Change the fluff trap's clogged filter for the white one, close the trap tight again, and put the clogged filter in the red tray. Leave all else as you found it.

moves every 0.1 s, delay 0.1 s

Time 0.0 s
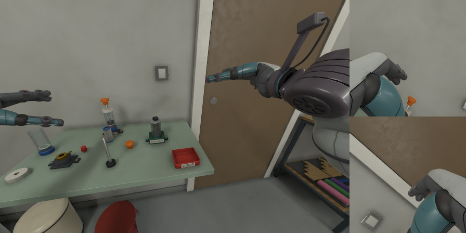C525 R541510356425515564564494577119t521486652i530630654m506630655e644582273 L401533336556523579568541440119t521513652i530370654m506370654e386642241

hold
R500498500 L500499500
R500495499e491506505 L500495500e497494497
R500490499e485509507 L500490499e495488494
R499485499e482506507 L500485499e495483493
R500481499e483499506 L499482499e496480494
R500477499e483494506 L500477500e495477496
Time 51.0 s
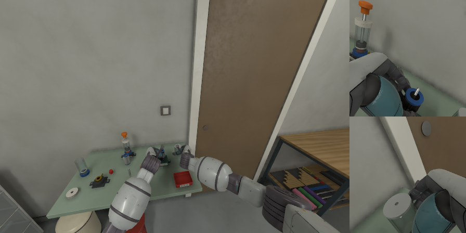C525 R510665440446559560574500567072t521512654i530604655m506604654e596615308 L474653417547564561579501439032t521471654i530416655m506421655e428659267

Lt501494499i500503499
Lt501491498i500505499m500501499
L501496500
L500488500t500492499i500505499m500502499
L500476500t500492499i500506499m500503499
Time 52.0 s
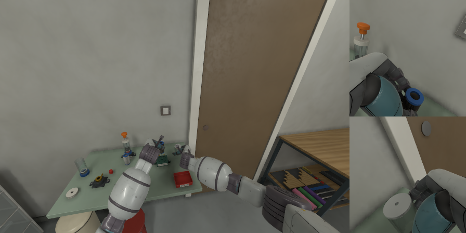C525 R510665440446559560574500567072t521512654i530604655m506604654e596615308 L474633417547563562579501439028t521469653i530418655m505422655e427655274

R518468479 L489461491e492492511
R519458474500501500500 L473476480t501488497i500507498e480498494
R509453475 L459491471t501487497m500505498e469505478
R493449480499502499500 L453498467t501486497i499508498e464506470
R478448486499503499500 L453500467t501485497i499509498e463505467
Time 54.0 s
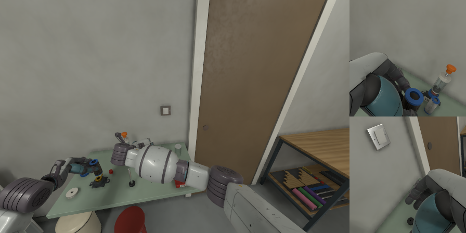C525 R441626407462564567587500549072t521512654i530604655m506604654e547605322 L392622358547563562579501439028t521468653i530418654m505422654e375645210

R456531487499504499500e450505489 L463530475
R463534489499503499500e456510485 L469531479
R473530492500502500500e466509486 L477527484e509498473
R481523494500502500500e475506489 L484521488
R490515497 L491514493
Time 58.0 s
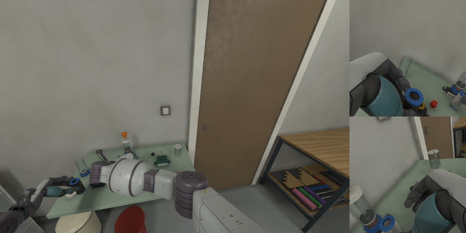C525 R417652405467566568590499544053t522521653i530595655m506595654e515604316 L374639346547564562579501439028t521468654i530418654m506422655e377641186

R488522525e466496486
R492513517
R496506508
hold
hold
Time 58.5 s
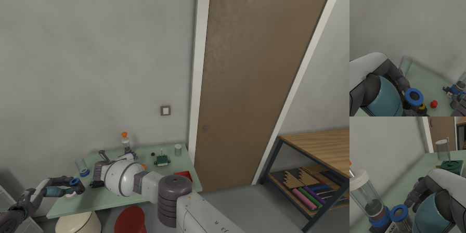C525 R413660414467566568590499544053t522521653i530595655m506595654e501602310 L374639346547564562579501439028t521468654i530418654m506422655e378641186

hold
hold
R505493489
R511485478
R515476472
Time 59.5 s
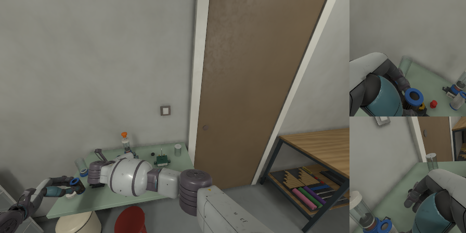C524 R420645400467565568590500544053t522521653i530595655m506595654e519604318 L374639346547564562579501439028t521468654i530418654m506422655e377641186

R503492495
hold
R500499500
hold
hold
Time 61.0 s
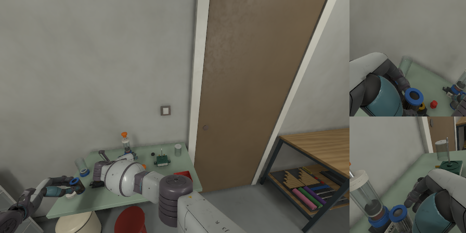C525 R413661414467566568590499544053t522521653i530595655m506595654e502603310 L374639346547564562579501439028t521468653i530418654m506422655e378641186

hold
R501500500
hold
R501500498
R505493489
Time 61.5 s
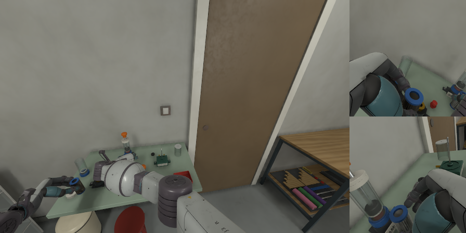C525 R413661414467565568590500544053t522521653i530595655m506595654e501602310 L374639346547564562579501439028t521468653i530418654m506422655e377641186

R510485479
R514476474
R514470473e534499515 L501499500
R512469477e528495513
R509472481e521494510
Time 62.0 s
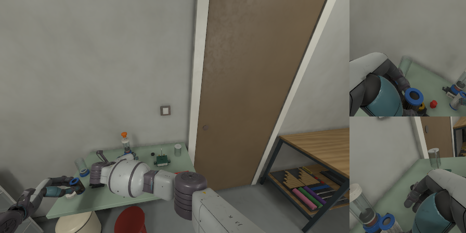C525 R418652404467565568590500544053t522521653i530595655m506595654e515604315 L374638346547563562579501439028t521468653i530418654m506422655e377641186

R507479486
R505485490
R503492495
R501497498
hold
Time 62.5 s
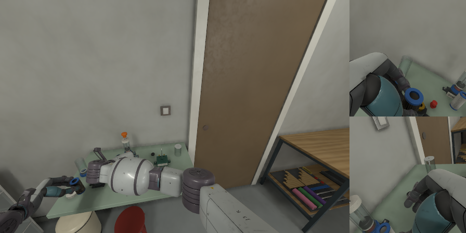C525 R421642398467565568590500544053t522521653i530595655m506595654e522603319 L374639346547564562579501439028t521468653i530418654m506422655e377641186

hold
hold
R497505507499499500500
R494512514498497499500
R491519522498496499500
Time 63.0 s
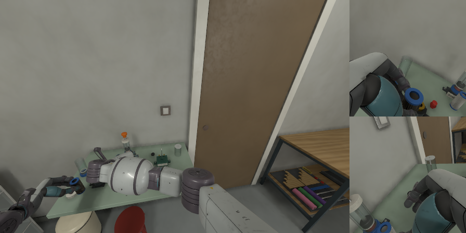C524 R420643399467566567589500545053t522521653i530595655m506595654e521603319 L374638346547564562579501439028t521468653i530418654m506422655e377641186

R489522526498495499500e486497497
R488525528498495499500e482496496
R488525527498495499500e478496493
R490523521e477499491
R491519516
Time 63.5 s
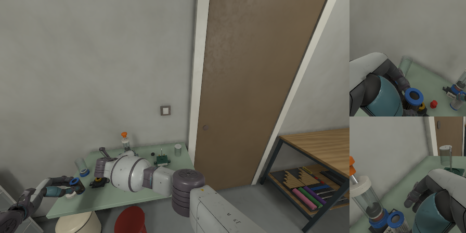C525 R415655412463569562586500552053t522521653i530595655m506595654e513602316 L374639346547564562579501439028t521468653i530418654m506422655e377641186

R493518512
R494514510
R497508506500500500500
hold
hold
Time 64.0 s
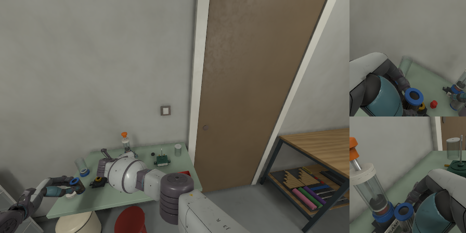C525 R412662417463570561585500552053t522521653i530595655m506595654e503602311 L374639346547564562579501439028t521468653i530418654m506422655e378641186

hold
Rt500503500i500496500m500496500
Rt500505500i500495500m500495500
Ri500495500m500495500
Rt499504500i500495500m500495500
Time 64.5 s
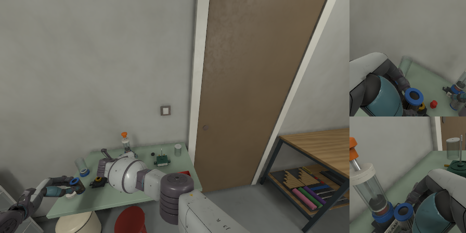C525 R412662417463570562585500552046t522525653i530590655m506591654e503602311 L374639346547564562579501439028t521468653i530418654m506422655e377641186

Rt499503500i500495500m500495500
Rt500504500i500495500m500495500
Rt500504500i500495500m500495500 Lt500486497
Rt500504500i500495500m500495500
Rt500501500i500494500m500495500
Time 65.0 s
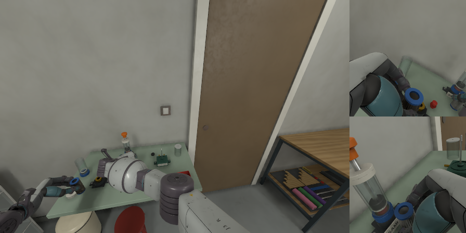C525 R412662417463570562585500552033t521530653i530583655m506583655e503602311 L374639346547564562579501439028t521468653i530418654m506422655e377641186

Rt500503499i500498499m500500499
Rt501508498i500497498m500499499
Rt501514497i500494498m500498499
R500495500500499500500i499493498m500496499
R500485500500498500500i499492499
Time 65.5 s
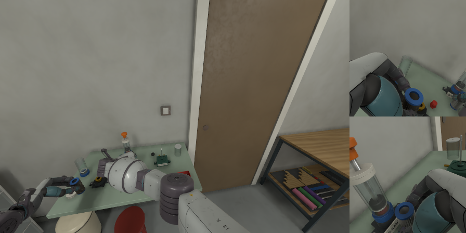C525 R412662417463570561585500552030t522531653i530582654m506583654e503602311 L374639346547564562579501439028t521468653i530418654m506422655e377641186

R501473501500497500500t501512498i499491498
R501463500500496500500e520487516
R503456500500495500500i500492498e525483519
R507450501500494500500e530481521
R517452502499494500500e540484521
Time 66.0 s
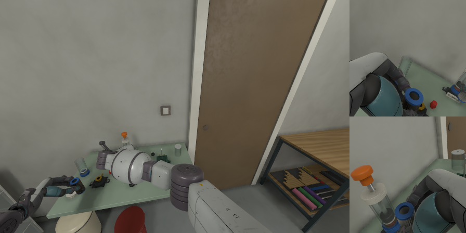C525 R412645417459569559582499557030t521531653i530581655m506582654e511597318 L374639346547563562579501439028t521468653i530418654m506422655e377641186

R529457502500493500500e550487521
R541467503500493500500e560492519
R549477503500493500500e565495515
R554486503499494500500e566498510
R555489503499494500500e566498505
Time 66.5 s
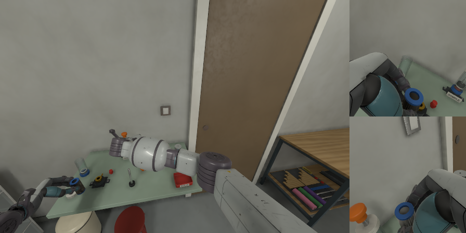C525 R430627417453570554575499566030t521531653i530581655m506582654e537591327 L374639346547563562579501439028t521468653i530418654m506422655e377641186

R555491503500494501500e565497502
R555491503500494501500e564496499
R556492503500495500500e562496496
R555492503499495500500e559495493
R552496503499494500500e555495490
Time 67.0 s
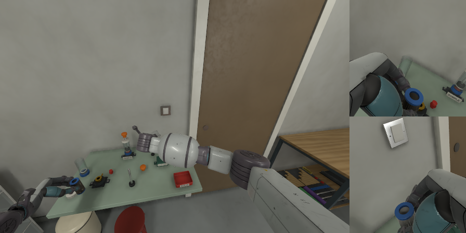C525 R457622418448569550569499573030t521531653i530581655m506582654e569589328 L374638346547563562579501439028t521468653i530418654m506422655e377641186

R547499503500495500500e550496488
R539502502500496500500e540498489
R529505501499497500500e529500491
R517503501e518499494
R507501500500499500500
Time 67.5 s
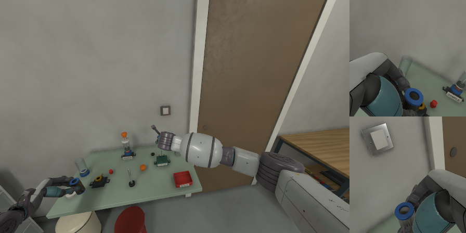C525 R477623419444570545563500578030t521531653i530581655m506582654e592588323 L374638346547564562579501439028t521468653i530418654m506422655e377641186

hold
Lt502486497
hold
R500503500500500499500
R499509499501500497500
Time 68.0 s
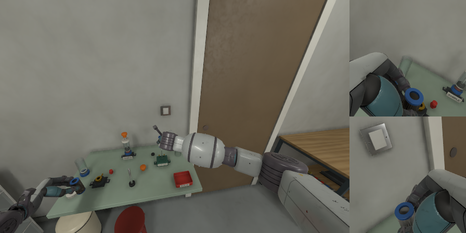C525 R478623419444570545563500578030t521531653i530581655m506582654e594588322 L374639346547564562579501439028t521468653i530418654m506422654e377641186

R499517499501500497500
R499524499501500498500e496510498
R500530500e497513497
R500534499e496515495
R500535500e496517494
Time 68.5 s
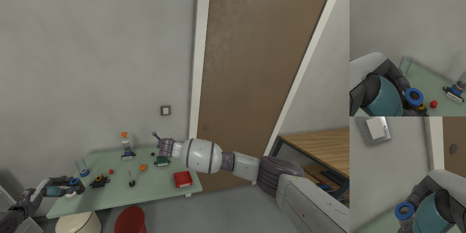C525 R478634419447571546562497578030t521531653i530581655m506582654e592592321 L374639346547564562579501439028t521468653i530418654m506422654e377641186

R500532500e495515495
R500529499e496514495
R500521499e497511496
R500514500e498507498
R500513500e498505498
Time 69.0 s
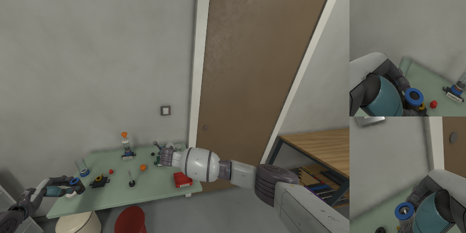C525 R478648419447571546562497578030t521531653i530581655m506582654e590599319 L374639346547564562579501439028t521468653i530418654m506422654e377641186

R500511500
R500508500
R500508499
hold
hold
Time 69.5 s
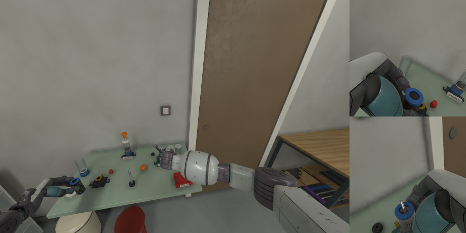C525 R478653419446571546562497578030t522531653i530581655m506582654e589602318 L374639346547564562579501439028t521468653i530418654m506422654e377641186

hold
R500501500t500509498i500494498
Rt500503500i500498500m500499500
Rt500499500i500501500m500501500
hold
Rt500499500m500501500
Rt500499500i500501500m500501500
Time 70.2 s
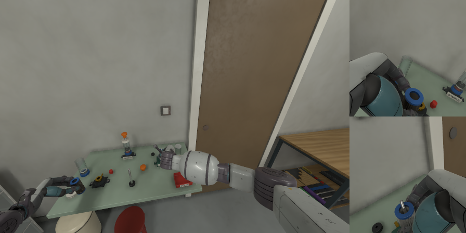C525 R478653419447571546562497578033t522530653i530583655m506583655e589602318 L374639346547564562579501439028t521468653i530418654m506422654e377641186

Rt500497500i500503500m500503500
Rt500493500i500509500m500507500
Rt500491500i500510500m500510500
Rt500491500i500511500m500511500
Rt500495500
Ri500503500
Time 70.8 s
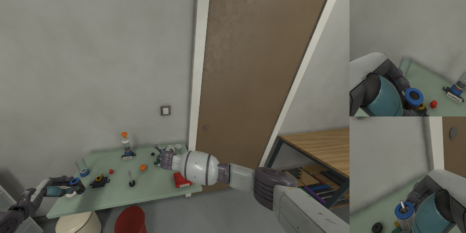C525 R478653419447571546562497578054t521520653i530594655m506594655e589602318 L374639346547564562579501439028t521468653i530418654m506422654e377641186

hold
hold
R502498499
R509490492
R519480485e526490495
R531473482501501501500e536487492
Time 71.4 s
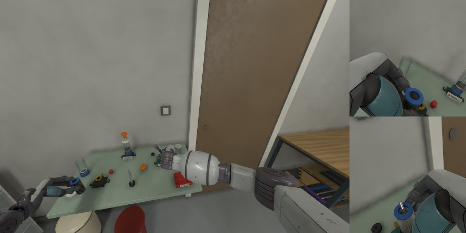C525 R480652418447571546562497578059t521518653i530598655m506598655e591601317 L374639346547564562579501439028t521468653i530418654m506422654e378641186

R540473486501502502500e541487488
R547483499502504503500e538493485
R550492514503505505500e533497484
R550501523503506506500e527501483 Lt500486497m500505498
R549502525503506506500e523502485
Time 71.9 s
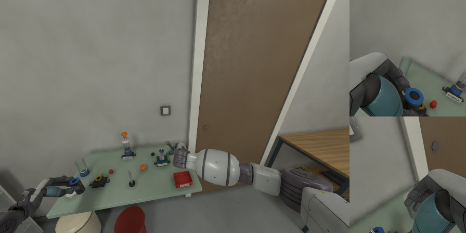C524 R499641415446567551567497575059t521518653i530597655m506598655e609597311 L374638346547563562579501439028t521468653i530418654m506422654e377641186

R543502522503506505500e518502487
R537503518503505504500e514503489
R527500513503504503500e509502492
R518500509502503502500e506501495
R509502505
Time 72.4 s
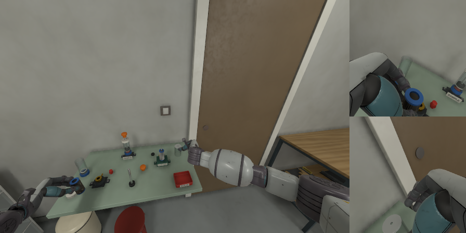C525 R520641426446560559573499568059t522518653i530598655m506598655e618598305 L374638346547563562579501439028t521468653i530418654m506422654e377641186

hold
hold
hold
R497507502t500499500i500501500m500501500
R494516506t500496500i500505500m500504500
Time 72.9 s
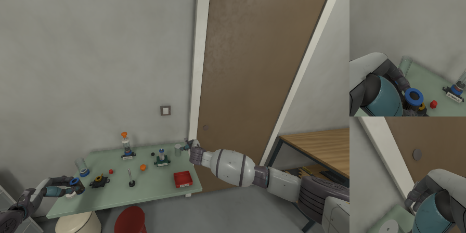C525 R522642427446559560574499567059t522518653i530598655m506598655e619598305 L374638346547564562579501439028t521468653i530418654m506422654e377641186

R490526510t500493500i500507500m500506500e483512505
R487530514e478513507
R485533516t500497500e474515508
R484535516e471517508
R484529516e472514508
